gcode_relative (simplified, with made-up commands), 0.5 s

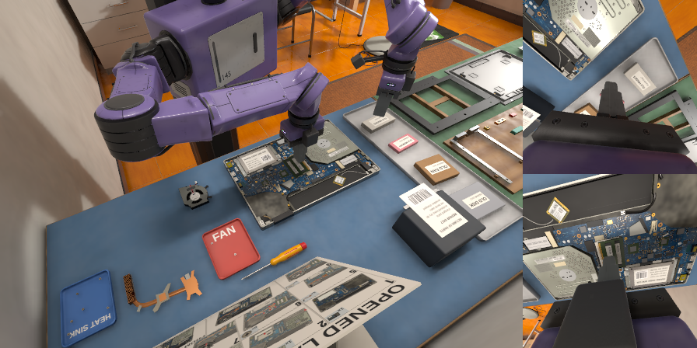R 422 -85 855, 0 0 -100, -33 -94 0, 0. L 517 130 922, 0 0 -100, -34 94 0, 0. Base. Camera 697 -490 1390, -45 43 -78, 73 68 -4

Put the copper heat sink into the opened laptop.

T1 G91 G1 X0.0 Y0.0 Z0.0 A0.0 B0.0 C0.0 S0.2
M100 (base) 0.0 0.0 -1.6
